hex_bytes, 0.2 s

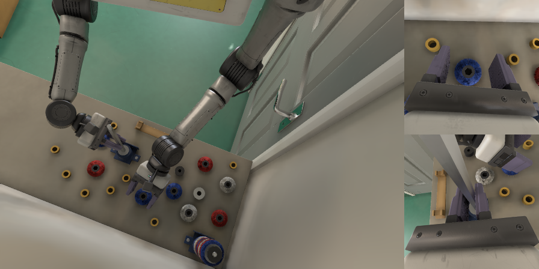R -160 725 230, 84 46 -30, -33 0 -94, 14. L -86 785 78, -44 54 -71, -85 0 52, 66. Base. Camera 841, 13 93 35, 99 -13 0

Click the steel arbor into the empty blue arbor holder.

7F98008027F97FC7F7FFC8008008008008008004C4800800800
